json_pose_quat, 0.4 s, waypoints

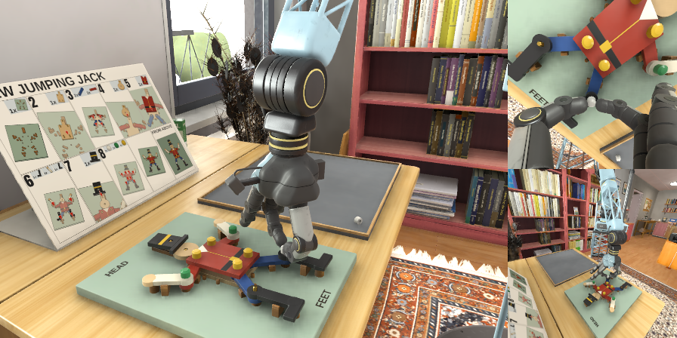R 720 18 52, 0 -3 -100, 11 -99 3, 11, tips 0 -19 158, 30 111 168, 0 15 160, -30 113 167. Base. Camera 931 579 421, -25 -90 -35, -96 28 -1
{"arm": {"position": [0.720, 0.018, 0.052], "rotation": [0.017, 0.998, 0.054, 0.000], "gripper": 0.011, "thumb": [0.000, -0.019, 0.158], "index": [0.030, 0.111, 0.168], "middle": [0.000, 0.015, 0.160], "ring": [-0.030, 0.113, 0.167]}, "base": [0.000, 0.000, 0.000]}

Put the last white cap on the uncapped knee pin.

{"arm": {"position": [0.720, 0.018, 0.054], "gripper": 0.019, "thumb": [0.000, -0.023, 0.158], "index": [0.030, 0.119, 0.162], "middle": [0.000, 0.020, 0.160], "ring": [-0.030, 0.120, 0.161]}}
